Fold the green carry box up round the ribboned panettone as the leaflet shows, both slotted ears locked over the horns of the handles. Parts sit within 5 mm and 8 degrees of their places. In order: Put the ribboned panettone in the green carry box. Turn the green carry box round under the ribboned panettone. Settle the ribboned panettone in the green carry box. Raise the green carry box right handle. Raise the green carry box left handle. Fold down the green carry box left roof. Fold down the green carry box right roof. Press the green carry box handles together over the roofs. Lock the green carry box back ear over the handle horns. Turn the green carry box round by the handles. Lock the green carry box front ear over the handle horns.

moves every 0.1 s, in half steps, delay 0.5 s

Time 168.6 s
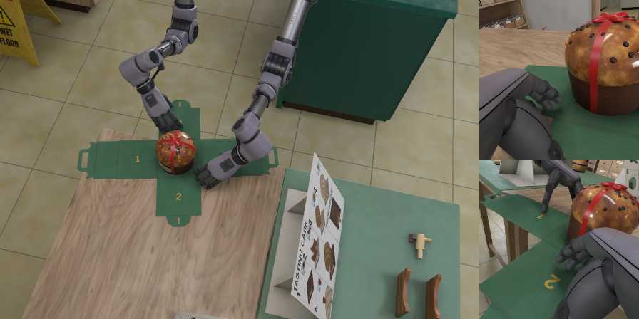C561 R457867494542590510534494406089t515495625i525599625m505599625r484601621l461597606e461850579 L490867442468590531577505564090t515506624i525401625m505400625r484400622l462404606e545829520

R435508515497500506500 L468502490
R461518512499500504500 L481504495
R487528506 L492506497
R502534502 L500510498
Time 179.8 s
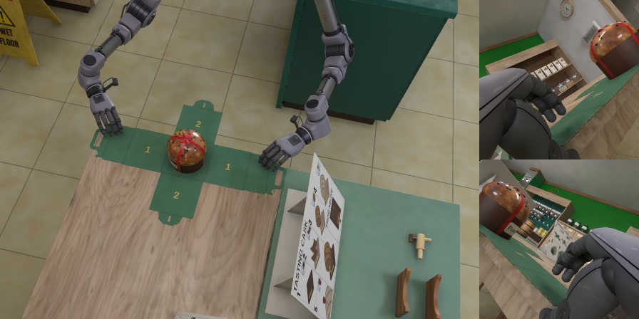C561 R408870479534569436533427439044t515517624i523577625m505576625r487577622l466578610e421842592 L539870451443569456555572543045t515483624i523423625m505423625r487423622l466423610e607847558

R505454495498498498500t500495500i500505500m500506500r500505500l499505500 L491452495498502502500t500506500i501495500m500494500r499494500l499495500
R507440493496498499500t500491500i501508500m500509500r499508500l499507500 L489440493498504502500t500509500i501491500m500491500r499491500l499494500
R509436495496496499500t500488500i501510500m500510500r499510500l498509500 L489436495498504502500t500511500i501490500m500490500r499490500l498493500
R511428494495496497500t500488500i501511500m500510500r499510500l498508499 L486428500497504505500t499509500
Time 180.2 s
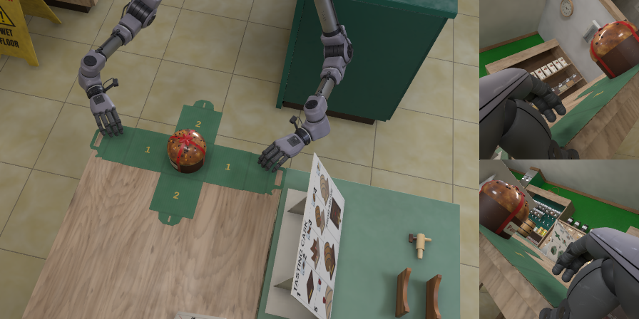C561 R408870479533569436533428439044t515517624i523577625m505576625r487577622l466578610e421842592 L539871451443570456555572543045t515483624i523423625m505423625r487423622l466423610e606847557

R518424496495494497500t500489500i501511500m500511500r499511499l498508498 L482422503495504507500t499507500
R523426495494490497500t500489500i501510500m500511500r499511499l498509497 L478424505493506509500l500498500
R529424494494484497500t500489499i501510500m500511500r499510500l498508496 L475424506491510511500l499498499
R535424493495478497500t500490498m500510500r499507500l498507496 L467426511486516512500t500499500
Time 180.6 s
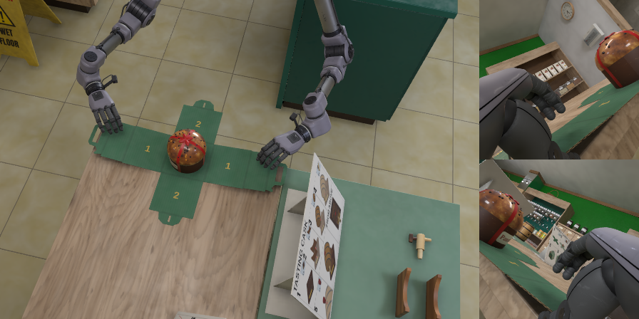C561 R409862478535568435533427441055t515512624i524582625m505582625r486582622l465582610e420842592 L538862450442569456555573542056t515489624i524418625m505417625r486417622l465418610e607846556

R541428490497474496500t500492498i501506499r499506500l499507497 L464432515481520511500
R549432489497470496500r500504500 L460438518477524507500t500497500
R553436491498468498500 L456442520475526508500
R555442490496468499500r500501500 L450446521475524508500t500497500
